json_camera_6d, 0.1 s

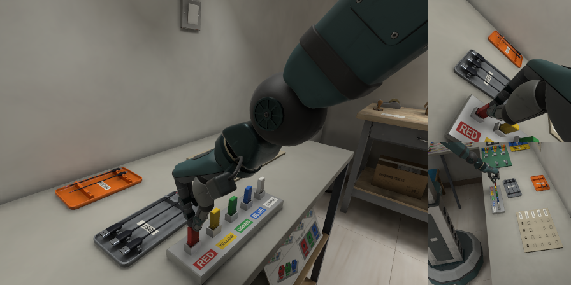R -34 124 385, -8 92 38, -72 -32 62, 0, tips 15 38 125, 17 48 125, 6 44 69. Base. Camera 328, 5 -94 -35
{"arm": {"position": [-0.034, 0.124, 0.385], "rotation": [-0.690, 0.223, -0.689, -0.720, -0.316, 0.618], "gripper": 0.000, "thumb": [0.015, 0.038, 0.125], "index": [0.017, 0.048, 0.125], "middle": [0.006, 0.044, 0.069]}, "base": [0.000, 0.000, 0.000]}

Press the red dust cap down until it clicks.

{"arm": {"position": [-0.033, 0.136, 0.388], "rotation": [-0.688, 0.223, -0.690, -0.722, -0.298, 0.624], "gripper": 0.000, "thumb": [0.016, 0.047, 0.122], "index": [0.018, 0.044, 0.123], "middle": [0.006, 0.044, 0.069]}, "base": [0.000, 0.000, 0.000]}
